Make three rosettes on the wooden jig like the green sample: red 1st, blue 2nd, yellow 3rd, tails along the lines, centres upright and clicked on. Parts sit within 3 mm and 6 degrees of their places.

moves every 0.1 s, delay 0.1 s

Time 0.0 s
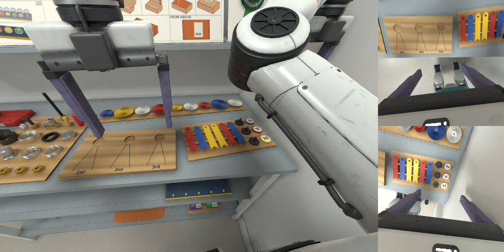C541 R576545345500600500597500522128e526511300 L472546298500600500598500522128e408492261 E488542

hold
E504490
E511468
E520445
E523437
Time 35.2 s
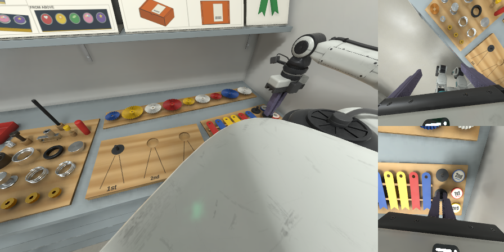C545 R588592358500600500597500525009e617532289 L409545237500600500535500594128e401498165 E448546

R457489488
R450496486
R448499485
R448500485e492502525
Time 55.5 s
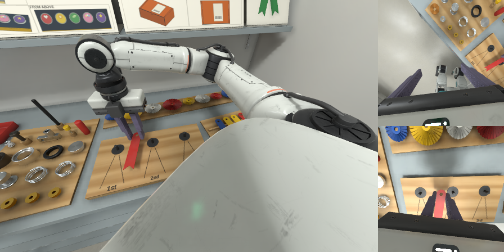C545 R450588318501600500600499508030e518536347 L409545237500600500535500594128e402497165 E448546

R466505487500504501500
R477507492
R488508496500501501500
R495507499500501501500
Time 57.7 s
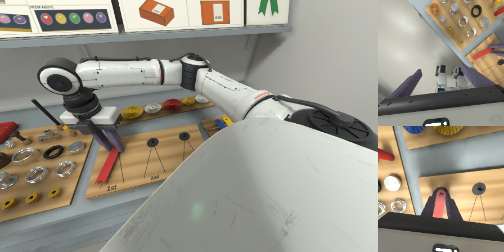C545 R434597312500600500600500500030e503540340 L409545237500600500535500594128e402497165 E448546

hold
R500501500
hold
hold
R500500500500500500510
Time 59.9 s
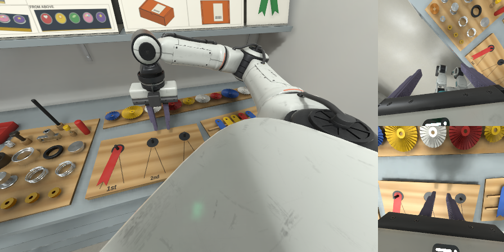C545 R477588332499600500599501516035e546537350 L409545237500600500535500594128e402497165 E448546

R548500522500495499500
R548500522500495499500
R548500522500495499500
R547500522500495499500
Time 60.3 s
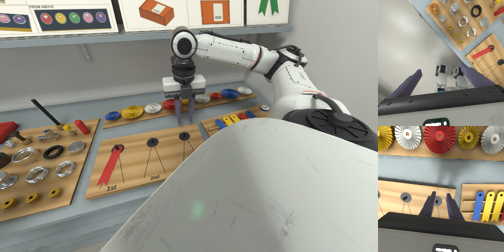C545 R498588342499600500597501524035e569537345 L409545237500600500535500594128e402497165 E448546

R547500522501495499500
R547502522501495499500
R547504522500495499500
R540509518500495499500
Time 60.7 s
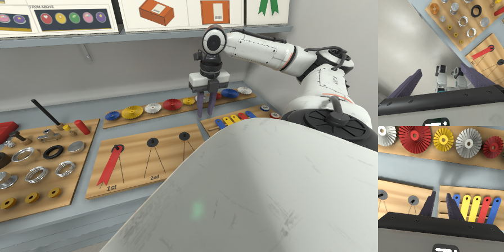C545 R519589352499600500595501531035e589535334 L409545237500600500535500594128e402497165 E448546

R530514514500496499500e520500482
R518515509
R508513504501499500500
R502509501
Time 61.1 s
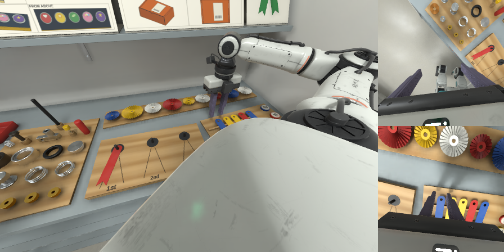C546 R530594357500600500593500536035e598534326 L409545237500600500535500594128e402497165 E448546

R501505500
R500503500
hold
hold
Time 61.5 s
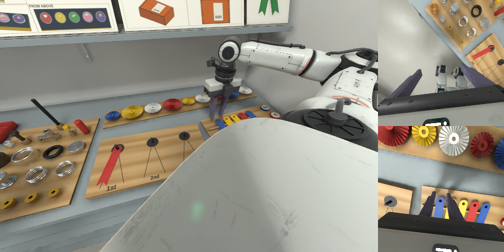C545 R530596357500600500593500536035e599534325 L409545237500600500535500594128e402497165 E448546

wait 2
R500506500
R500511500
R501509499
R501504496
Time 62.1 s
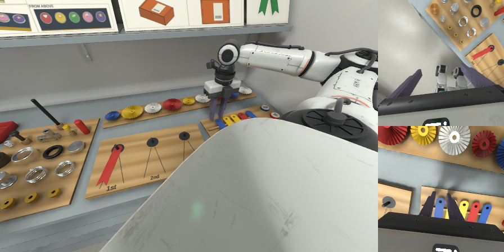C545 R530599357500600500593500536035e599533325 L409545237500600500535500594128e402497165 E448546

R503501492
R504500488
R504500487499500500500
R504500489
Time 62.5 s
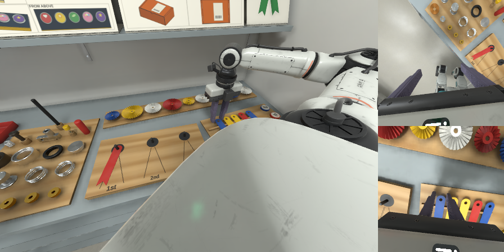C545 R532600354500600501593500536035e600533323 L409545237500600500535500594128e402497165 E448546

R503500492
R502500495
hold
hold
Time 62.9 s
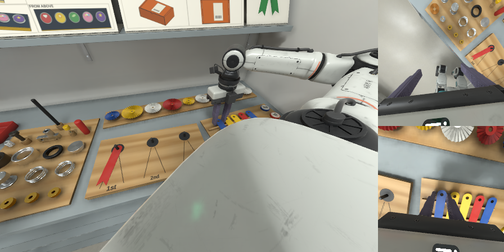C545 R533600350500600500593500536035e602532321 L409545237500600500535500594128e402497165 E448546

R500500500500500500490
hold
hold
hold
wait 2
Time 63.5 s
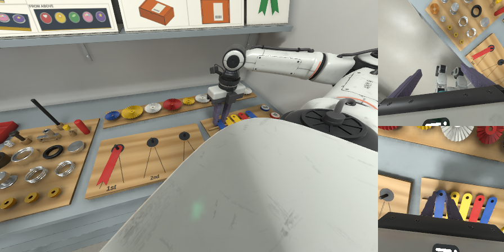C545 R533600350500600500593500536030e602532321 L409545237500600500535500594128e402497165 E448546

R500498500
R499490499
R497481499
R490477496500502500500
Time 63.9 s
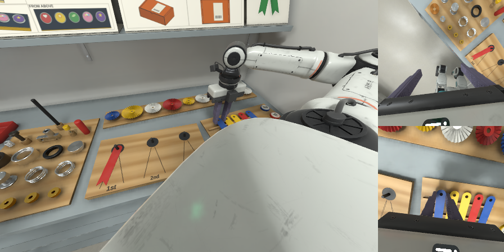C545 R533597350500600500593500536030e602532321 L409545237500600500535500594128e402497165 E448546

R480477491500504499500
R468484486500505499500
R458492482500506500500
R453497480499507500500
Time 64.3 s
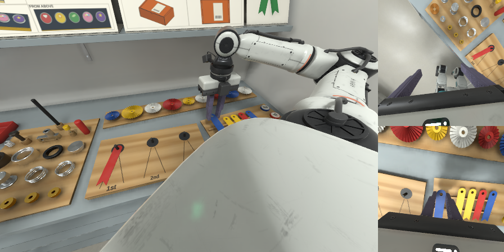C545 R522588345501600501595499530030e596534328 L409545237500600500535500594128e402497165 E448546

R451499479499507500500
R450500479500507501500e452504530
R451501478500508501500e450501525 Le500497499
R450501478500508501500e447501522
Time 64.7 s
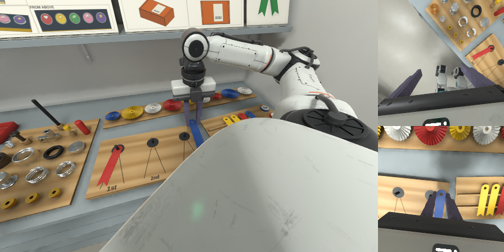C546 R500589336501600500598499520030e576537342 L409545237500600500535500594128e402498165 E448546

R450500479500507501500e445502517
R451499479500507501500
R452500479500507501500
R456503481500506501500
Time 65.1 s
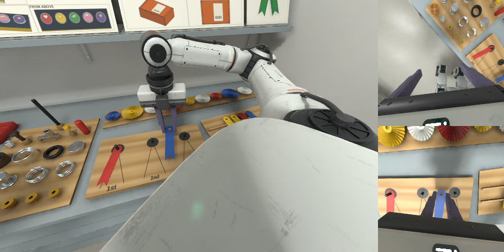C545 R479588326501600500600499508030e551537350 L409545237500600500535500594128e402497165 E448546

R463505485500505501500
R476507490500504501500
R487508494
R495507498
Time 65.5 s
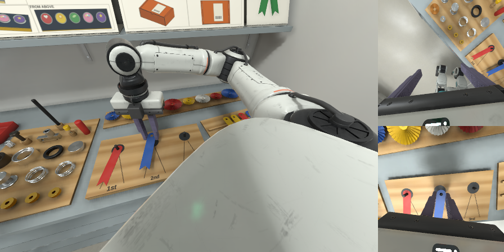C545 R465591320501600500600499501030e532538350 L409545237500600500535500594128e402497165 E448546

R499505500
hold
R501501500
R500501500
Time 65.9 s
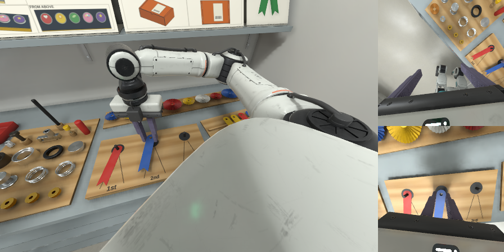C545 R464592320500600500600500501030e532539350 L409545237500600500535500594128e402497165 E448546

hold
hold
hold
R500500500500501500500
R501501500500502500500
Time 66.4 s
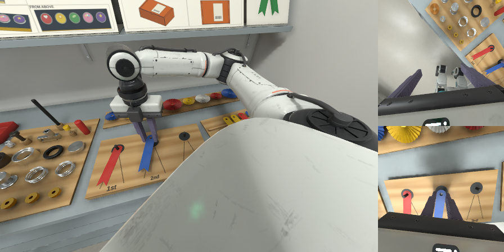C545 R464593320500600500600500501030e532540350 L409545237500600500535500594128e402497165 E448546

R501503500500502500500
R500505500
R500506500
R500506500
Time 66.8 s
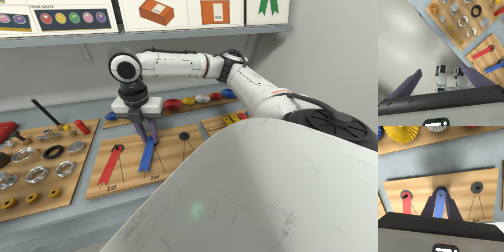C545 R465594320500600500600500499030e532540350 L409545237500600500535500594128e402497165 E448546

R500506501
R500505501
R500505500
R500505500
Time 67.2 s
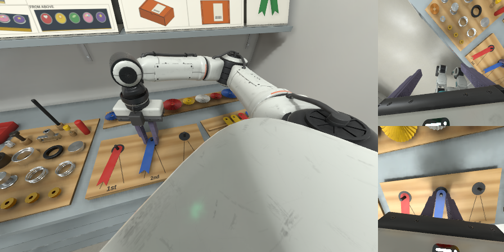C545 R465597320500600500600500499030e532541350 L409545237500600500535500594128e402497165 E448546

R500506500
hold
hold
hold
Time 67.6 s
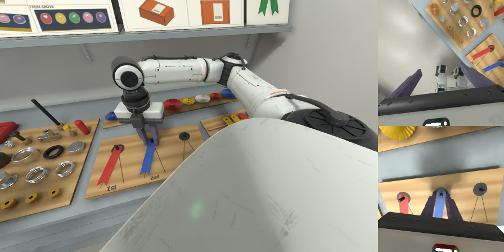C545 R465599320500600500600500499030e532542350 L409545237500600500535500594128e402497165 E448546

R500500500500500500510
R500500500500500500509
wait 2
R500497500
R501488500
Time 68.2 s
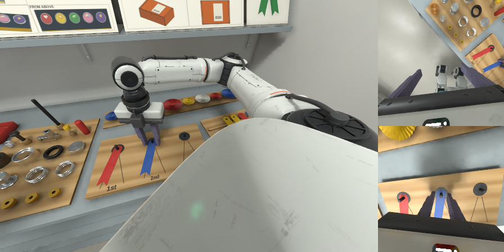C545 R465599320500600500600500499039e532542350 L409545237500600500535500594128e402497165 E448546

R505480503500500500496
R515477508500498500500e516488502
R526481514500496500500e529489502
R537489520499494500500e543494500
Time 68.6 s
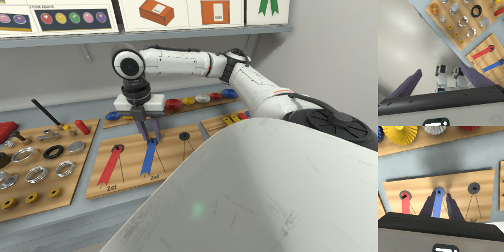C545 R468591322500600500600500500035e536539350 L409545237500600500535500594128e402497165 E448546

R545496523499494500500
R547499525500494500500
R548500525500493499500
R548501525500493499500
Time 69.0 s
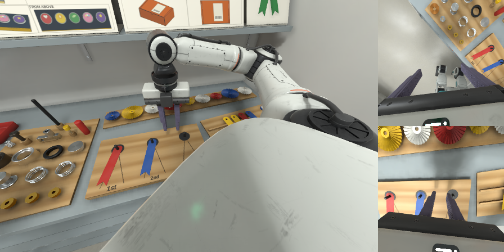C546 R486588332499600500600501509035e558537349 L409545237500600500535500594128e402497165 E448546

R548501525500493499500
R547500525500493499500
R547500525500494499500
R547500526501494499500
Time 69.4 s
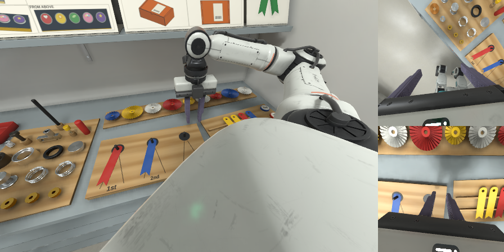C545 R507588343499600499598501520035e581536340 L409545237500600500535500594128e402497165 E448546

R548501526501493499500
R548502525500493500500
R544505523500494500500e526499474
R537511520501494499500
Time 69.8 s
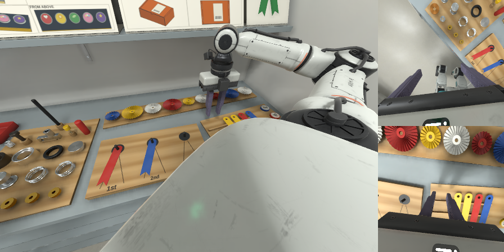C545 R528589354499600499596501530035e597533327 L409545237500600500535500594128e402497165 E448546

R527515515501495499500
R515515508
R506511503
R501507501
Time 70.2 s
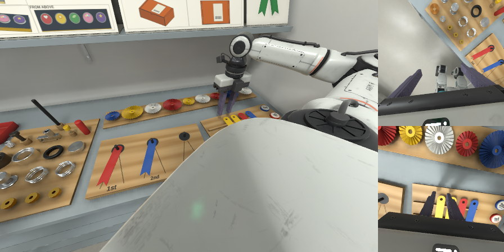C545 R540595361499600500593501536035e603533320 L409545237500600500535500594128e402497165 E448546

R500505500
R500503500500499500500
hold
hold
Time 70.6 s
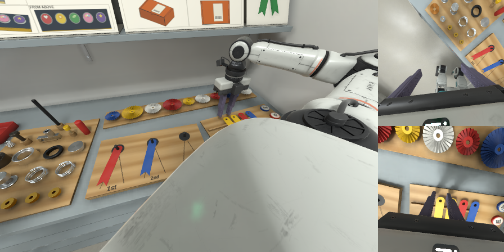C545 R540597361500600500593500536035e603533320 L409545237500600500535500594128e402497165 E448546

hold
hold
R499505500
R499510500
R500508498
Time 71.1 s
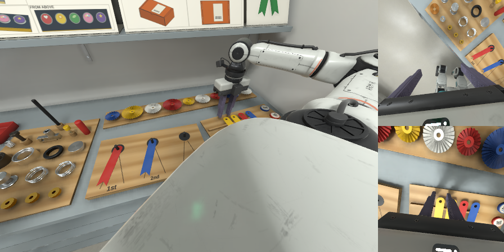C545 R540599361500600500593500537035e603533320 L409545237500600500535500594128e402497165 E448546

R502504496
R504501492
R505500488
R504500487
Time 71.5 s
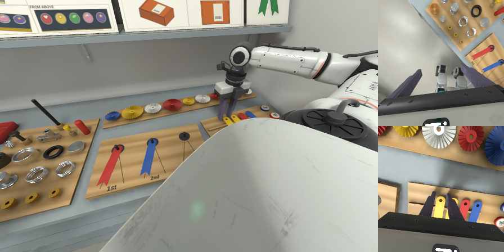C545 R541600358500600500593500537035e604532318 L409545237500600500535500594128e402497165 E448546

R504500488
R503500492
R502500496
hold
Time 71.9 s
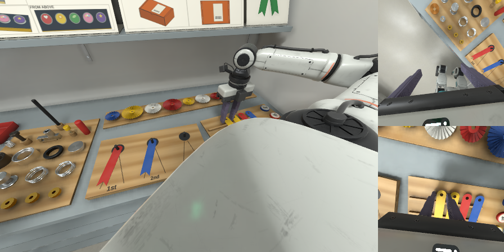C545 R543600354500600500593500537035e607532315 L409545237500600500535500594128e402497165 E448546

R500500499
R500500500500500500490
hold
hold
hold
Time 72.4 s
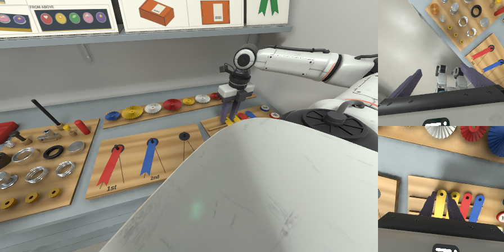C545 R543600354500600500593500537033e607532314 L409545237500600500535500594128e402497165 E448546

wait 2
R500499500
R500491499
R498483499500501500500e499504502
R492478496500503500500e495504507
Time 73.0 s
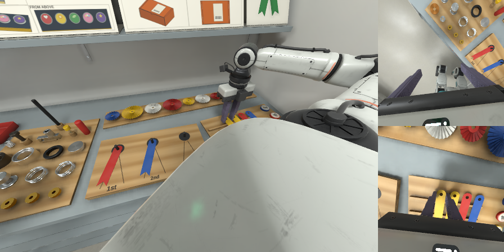C546 R543599354500600500593500537030e607532314 L409545237500600500535500594128e402497165 E448546

R484477492500504500500e492503512
R475483486499506499500e487502519
R466490482499508500500e481503525
R460496479500508500500 L500500500
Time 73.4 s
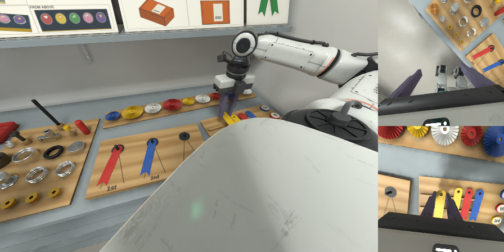C545 R536589350500600500595500531030e604533319 L409545237500600500535500594128e402497165 E448546

R457499477500508500500
R456500476499509500500
R456500477499510501500
R456501477500509501500
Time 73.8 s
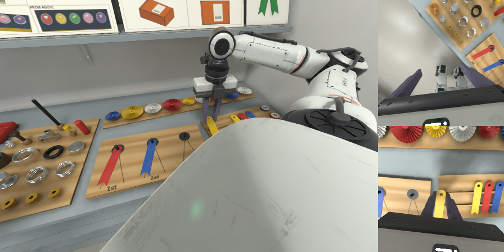C545 R518588340501600500598499518030e591535333 L409545237500600500535500594128e402497165 E448546

R457501477500509501500
R464503481500508501500
R472506486499506501500
R483507491499503501500
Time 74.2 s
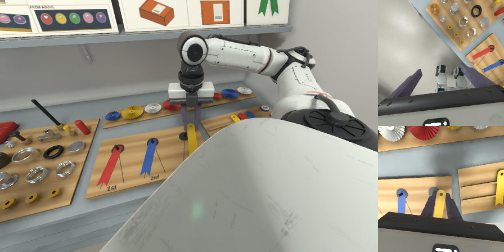C545 R500589331501600501600499505030e572537344 L409545237500600500535500594128e402497165 E448546

R492507495500502501500
R497506498
R499504500500500500500
hold
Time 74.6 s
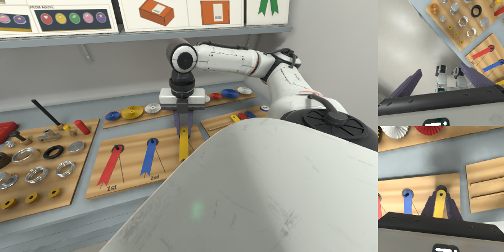C545 R495592328500600500600500501030e567539346 L409545237500600500535500594128e402497165 E448546

R500501500
R500501500
R500501500
hold
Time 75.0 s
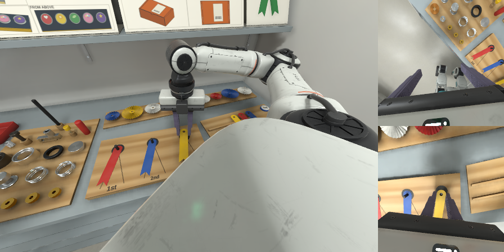C545 R495593328500600500600500501030e566539346 L409545237500600500535500594128e402497165 E448546

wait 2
R501501500500501500500
R501502501500502500500
R500504501
R500505500
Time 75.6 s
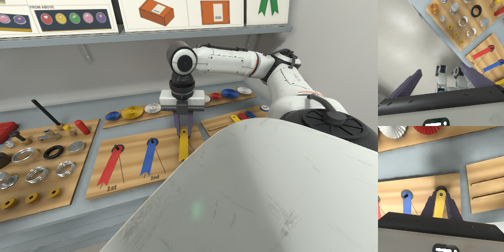C545 R495593328500600500600500500030e567539346 L409545237500600500535500594128e402497165 E448546

R500506500
R500506500
R500506500
R500505500
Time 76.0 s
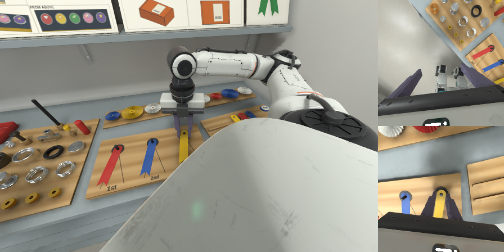C545 R495596328500600500600500500030e567540346 L409545237500600500535500594128e402497165 E448546

R500505500
R500506500
R500505500
hold
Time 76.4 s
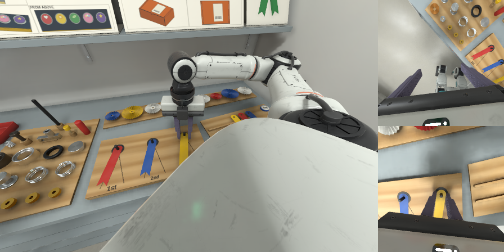C545 R495599328500600500600500499030e567540346 L409545237500600500535500594128e402497165 E448546

hold
R500500500500500500510
R500500500500500500509
hold
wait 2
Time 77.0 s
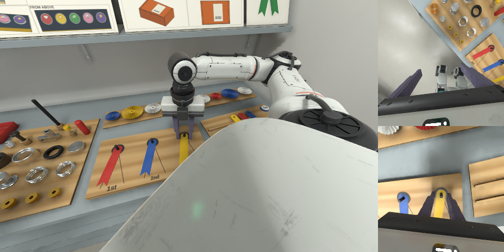C545 R495599328500600500600500500039e568540346 L409545237500600500535500594128e402497165 E448546

hold
R500499500
R501491500
R502481502500500500496
R511477508500498500500
R523479515500495500500
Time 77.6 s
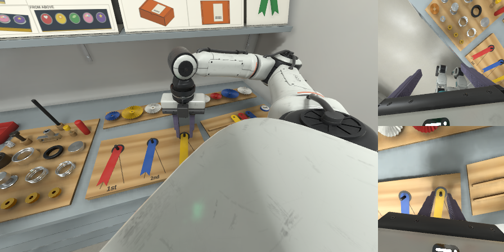C545 R495595329500600500600500500039e568539346 L409545237500600500535500594128e402497165 E448546

R534486522500493500500
R542494527500492500500
R546499530500491499500
R547500531500491499500e540495471
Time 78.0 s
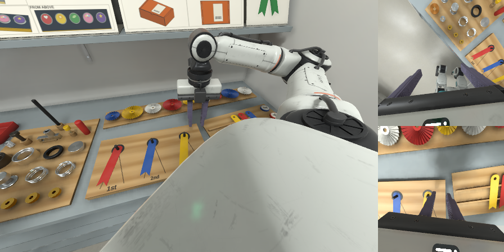C545 R509588338499600500600501509035e583536338 L409545237500600500535500594128e402497165 E448546

R546500531500491499500
R546500531501491500500
R547502531501491499500
R546503530501491499500
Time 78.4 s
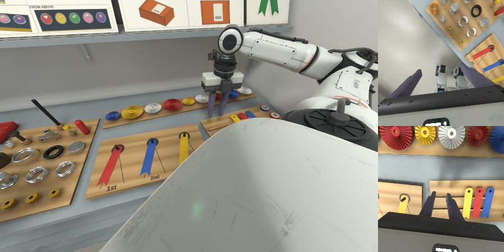C546 R530588351499600499597501523035e599533325 L409545237500600500535500594128e402497165 E448546

R540508527501492499500e514501482
R533513522501493499500
R521515514500495499500
R510514506
